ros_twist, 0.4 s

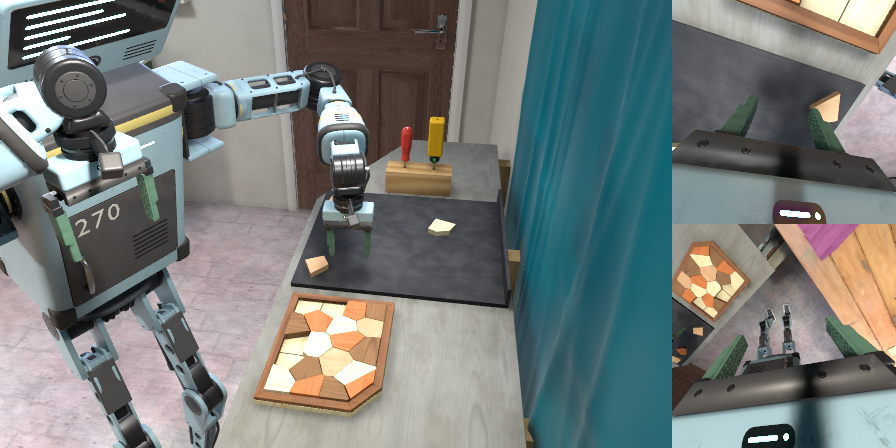R 399 -167 446, 0 0 -100, 0 -100 0, 110. L 367 380 82, 1 -1 -100, -85 -53 0, 70. Base. Camera 1050 -467 877, -54 63 -55, 77 63 -3

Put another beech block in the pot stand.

right_twist: {linear: {x: 0.000, y: 0.000, z: 0.000}, angular: {x: 0.00, y: 0.00, z: 0.00}}
right_gripper: {position: 0.110}
left_twist: {linear: {x: -0.207, y: 0.218, z: -0.001}, angular: {x: 0.00, y: 0.00, z: 0.29}}
left_gripper: {position: 0.070}
cmd_vel: {linear: {x: 0.000, y: 0.000}, angular: {z: 0.000}}
